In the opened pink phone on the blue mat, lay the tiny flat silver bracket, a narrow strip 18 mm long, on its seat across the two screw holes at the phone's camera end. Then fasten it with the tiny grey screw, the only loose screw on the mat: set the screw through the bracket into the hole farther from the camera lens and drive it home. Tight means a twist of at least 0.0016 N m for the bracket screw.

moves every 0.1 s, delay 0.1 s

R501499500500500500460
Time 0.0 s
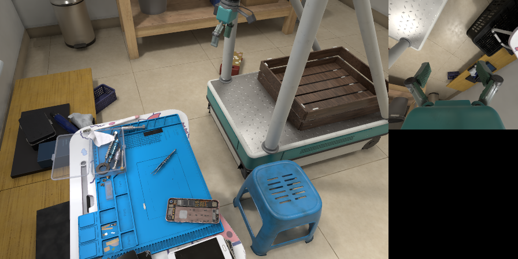C546 R527630490485599497448489415096

R495500489500496503460
R487501472500491507460
R482502460499488509460
R481503456499486509460
R480502456499486510460
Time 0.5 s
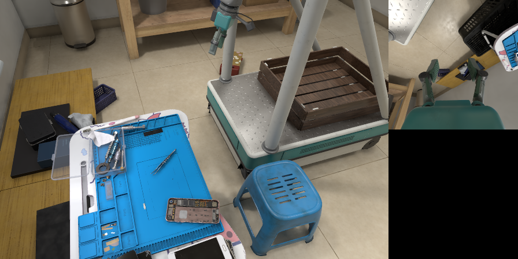C546 R521631477476597493462484409054

R480502456499486511472
R480502456499486510500
R480502456499486510500
R480502456499485510500
R481502456499485510500
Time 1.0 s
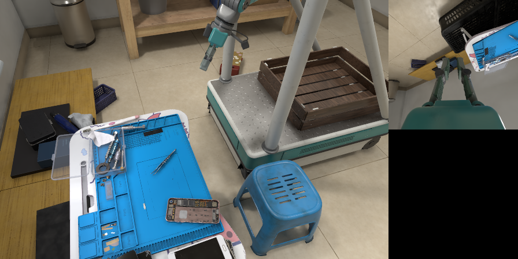C546 R510632453461591484491479403017

R481501456499486510500
R481502456499486510500
R480503456499486511500
R480504456499486511500
R480505456499486510500
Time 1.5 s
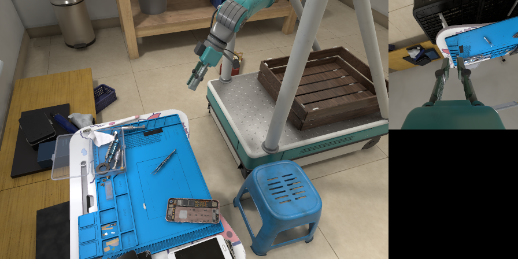C546 R499634428450582472521480404017

R481506456499486510500
R481508457499486510500
R480509457499485510500
R480508457499485510500
R481508457499486510500
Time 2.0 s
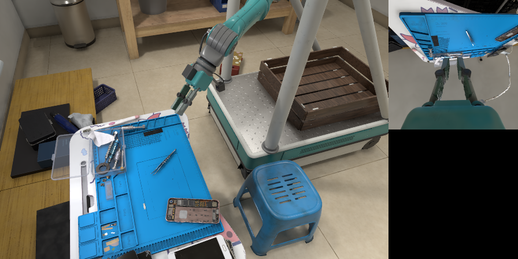C546 R488639403445572456549485414017

R481509457499486510500
R480509457499486511500
R480509457499486511500
R481509457500486510500
R485506468500489507500
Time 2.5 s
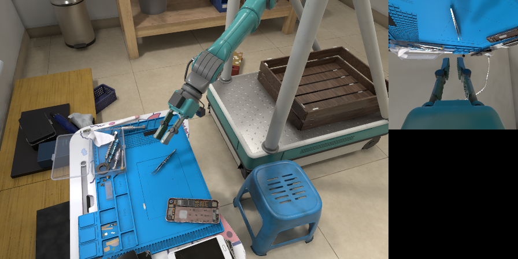C546 R478644379446560441572497430017

R492502486
R498500499499499501500
hold
R500499501500500500500
R500505498499499501500
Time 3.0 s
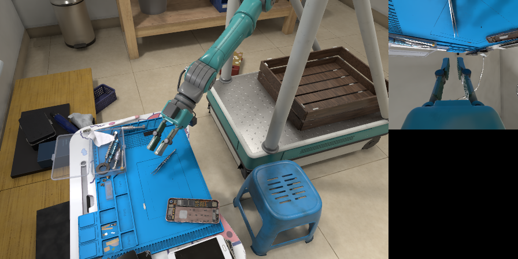C546 R475646373447557437577500436017

R499516495497499502500
R498524493496499503500
R498526492496498504500
R499519493497498503500
R500508497498499501500
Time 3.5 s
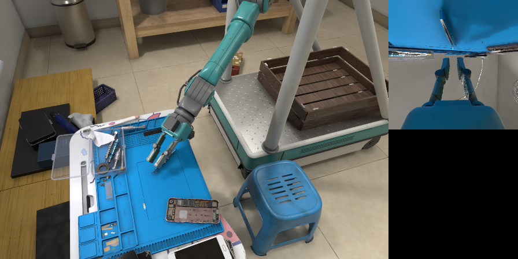C546 R474657369446551433578501438017

hold
hold
R501499501
hold
R501503500
R501510499500499500500
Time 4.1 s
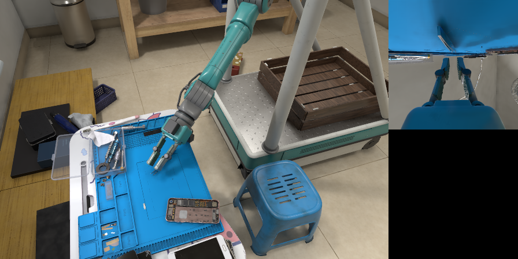C546 R474658369446550432579500438017

R501513500
R501510500500499500500
R501505500
hold
hold
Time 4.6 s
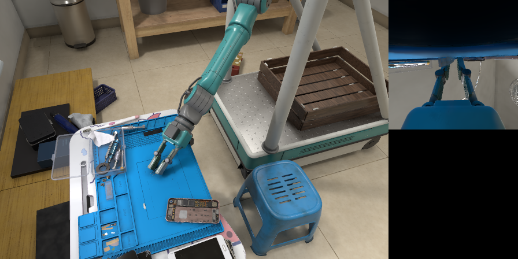C546 R474663368447550431579500439017

R500500500
R500499499500500500492
R500499499500500500492
R500499499500500500492
hold
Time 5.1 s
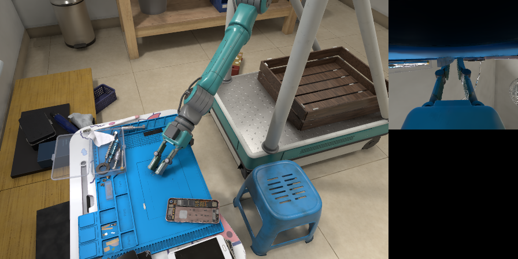C546 R474663368447550431579500439013

R500499501500500500492
hold
hold
hold
hold
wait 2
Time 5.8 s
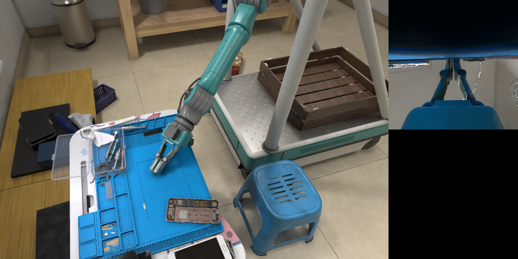C546 R474663368447550431579500439002

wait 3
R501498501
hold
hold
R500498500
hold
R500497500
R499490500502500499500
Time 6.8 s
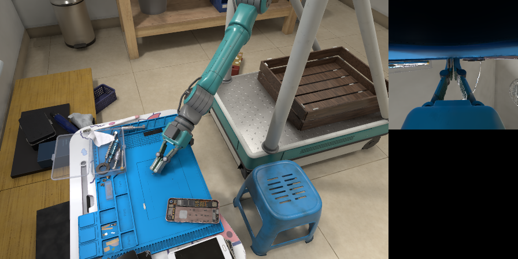C546 R474662368447550431579500439001

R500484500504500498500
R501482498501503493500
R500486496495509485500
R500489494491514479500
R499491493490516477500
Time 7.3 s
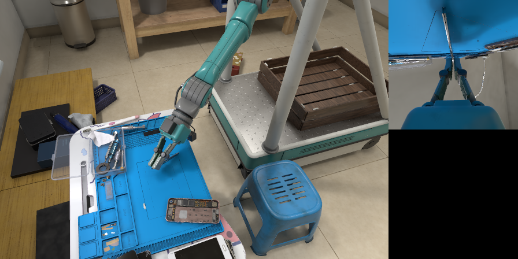C546 R474656367450557435573486433004

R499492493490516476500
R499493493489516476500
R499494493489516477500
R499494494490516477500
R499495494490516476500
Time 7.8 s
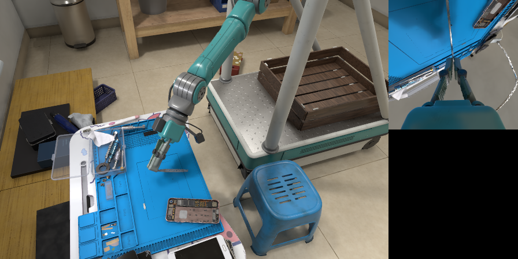C546 R473653363458565436534446423004

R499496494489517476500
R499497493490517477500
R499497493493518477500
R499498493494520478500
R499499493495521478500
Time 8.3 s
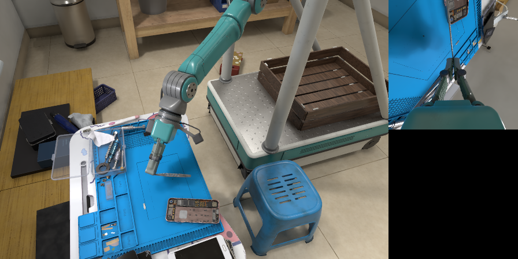C546 R472651359467570437486430430001

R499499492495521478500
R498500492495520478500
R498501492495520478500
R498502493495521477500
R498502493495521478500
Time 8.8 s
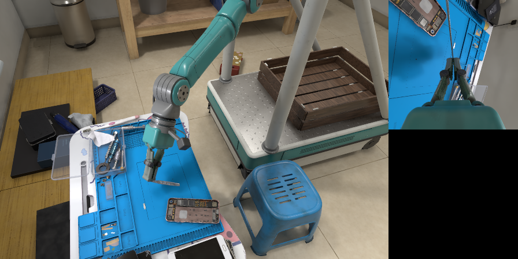C546 R471653354475577442430444456001

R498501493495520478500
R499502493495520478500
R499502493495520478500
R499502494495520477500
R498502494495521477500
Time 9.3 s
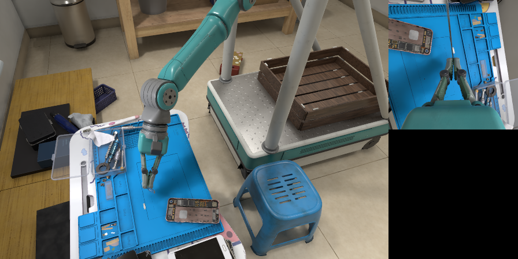C546 R470655350486580442403478493001

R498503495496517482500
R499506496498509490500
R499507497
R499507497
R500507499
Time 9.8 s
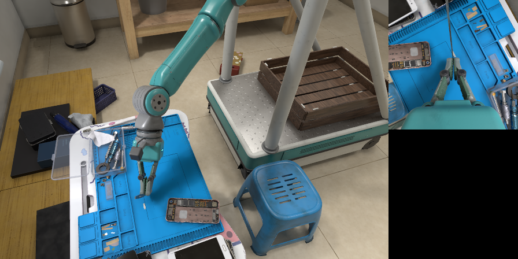C546 R469658347492580441401500514001

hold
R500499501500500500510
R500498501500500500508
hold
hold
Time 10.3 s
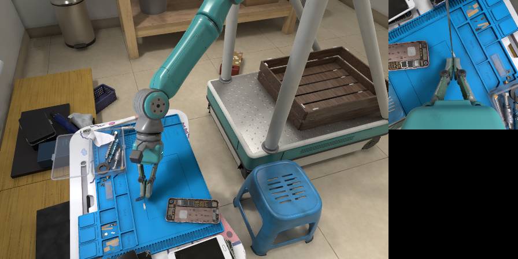C546 R469660347492580441401500514002

hold
hold
hold
hold
hold
